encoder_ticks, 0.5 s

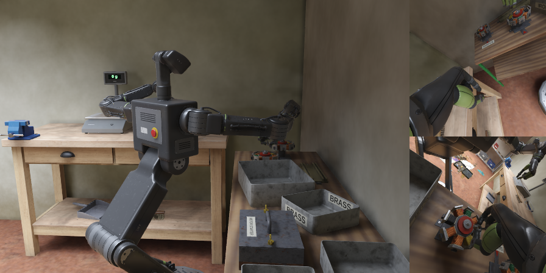R joints 81 40 -71 69 118 -99 -94, 500 -205 130, 5 8 -100, -58 81 3, 6, tips 18 32 106, 18 61 108, 6 45 62, -10 43 56, -22 42 51. L joints 108 96 -82 133 101 -73 10, 335 310 221, 1 -1 -100, -87 50 -1, 0, tips 15 -36 124, 16 -58 125, 6 -43 75, -10 -40 66, -21 -39 59. Torso joints 372. Base. Camera -909 -1302 562, 65 73 -21, 74 -67 -2
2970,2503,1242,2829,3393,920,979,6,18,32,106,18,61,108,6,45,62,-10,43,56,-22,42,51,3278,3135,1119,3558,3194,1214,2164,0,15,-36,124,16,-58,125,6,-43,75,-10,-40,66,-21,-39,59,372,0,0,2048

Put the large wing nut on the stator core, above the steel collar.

2956,2477,1236,2826,3384,847,871,0,18,36,104,19,54,105,6,45,62,-10,42,56,-21,42,51,3278,3135,1119,3559,3195,1214,2164,0,15,-36,124,16,-58,126,6,-44,74,-10,-40,66,-21,-39,59,372,0,0,2048
